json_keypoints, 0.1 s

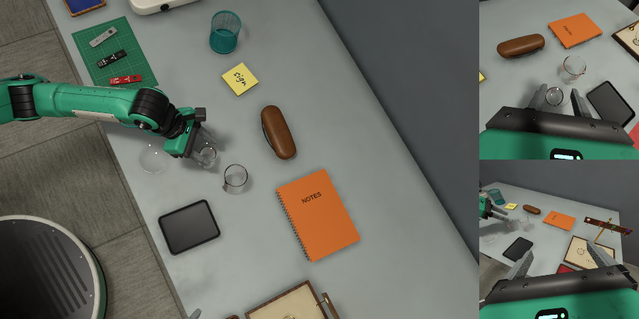R 468 -421 264, 83 19 -52, 34 -92 20, 110. L 688 -59 101, 44 -52 -73, -76 -65 0, 49. Camera 410 -348 1218, 28 19 -94, 82 -56 13
{"right": {"points": [367.9, -443.8, 326.5, 445.8, -361.2, 250.8, 489.4, -480.9, 276.7]}, "left": {"points": [634.8, 3.2, 188.7, 661.7, -81.6, 101.1, 714.2, -36.9, 101.1]}}

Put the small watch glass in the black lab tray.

{"right": {"points": [367.9, -444.0, 326.3, 445.8, -361.5, 250.6, 489.4, -481.2, 276.5]}, "left": {"points": [611.6, -18.5, 213.1, 641.3, -101.6, 125.3, 690.8, -57.6, 125.3]}}
